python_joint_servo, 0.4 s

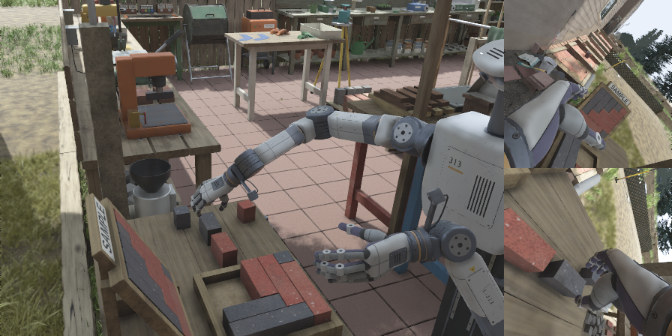R joints 24 79 -37 94 40 -54 29, 519 -602 107, -7 -40 -91, 98 -17 0, 62, tips 15 8 124, 21 86 125, 4 85 125, -12 86 121, -27 89 109. L joints 34 15 -31 127 11 -67 109, 562 -4 378, 43 -89 -16, -90 -44 3, 96, tips 15 12 123, 21 -106 124, 4 -106 125, -13 -107 122, -28 -104 102. Torso joints 780. Base. Camera 1086 492 887, -49 -74 -45, -84 54 4
right.servo_j([0.422, 1.383, -0.643, 1.636, 0.694, -0.943, 0.507])
right.gripper.move(0.062)
right.move_thumb(0.015, 0.008, 0.124)
right.move_index(0.021, 0.086, 0.125)
right.move_middle(0.004, 0.085, 0.125)
right.move_ring(-0.012, 0.086, 0.121)
right.move_little(-0.027, 0.089, 0.109)
left.servo_j([0.599, 0.264, -0.539, 2.222, 0.196, -1.172, 1.901])
left.gripper.move(0.096)
left.move_thumb(0.015, 0.012, 0.123)
left.move_index(0.021, -0.106, 0.124)
left.move_middle(0.004, -0.106, 0.125)
left.move_ring(-0.013, -0.107, 0.122)
left.move_little(-0.028, -0.104, 0.102)
torso.move(0.780)
base.move(0.000, 0.000, 0.000)

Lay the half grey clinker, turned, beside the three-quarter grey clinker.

right.servo_j([0.418, 1.365, -0.647, 1.624, 0.673, -0.943, 0.520])
right.move_middle(0.004, 0.086, 0.125)
